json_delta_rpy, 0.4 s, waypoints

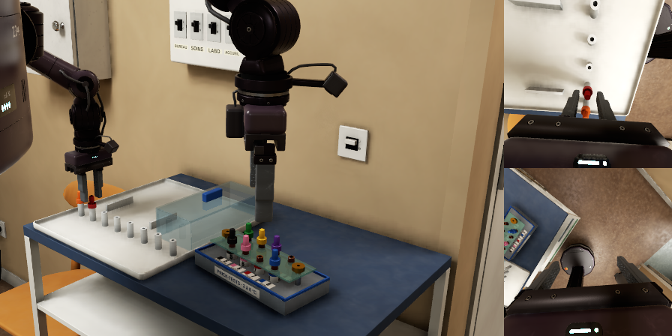R 504 -199 355, 0 0 -100, 0 -100 0, 110. L 123 523 78, 0 0 -100, -67 -74 1, 32. Base. Camera 452 -897 620, 6 95 -31, 100 -5 2

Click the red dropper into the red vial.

{"right": {"position": {"x": 0.1, "y": 0.3, "z": 0.0}}, "left": {"position": {"x": 0.3, "y": 0.6, "z": -22.2}, "rotation": {"roll": 0.2, "pitch": -0.1, "yaw": 0.0}}, "base": {"forward": -0.1, "left": 0.0, "turn_left": 0.0}}
